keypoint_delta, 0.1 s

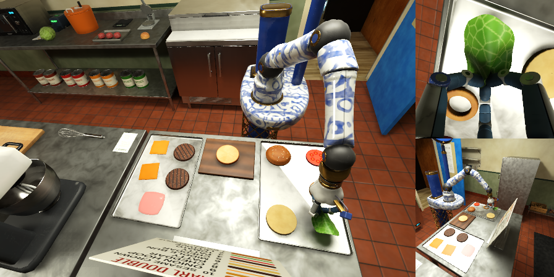R 313 709 251, 4 98 -22, -92 12 38, 3, tips 0 -9 131, 9 5 131, -8 5 131. Base. Camera 755, -8 75 65, 99 10 0

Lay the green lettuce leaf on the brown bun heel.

R499476505498496484507496480t500507496i492496494m510494493 B500500500
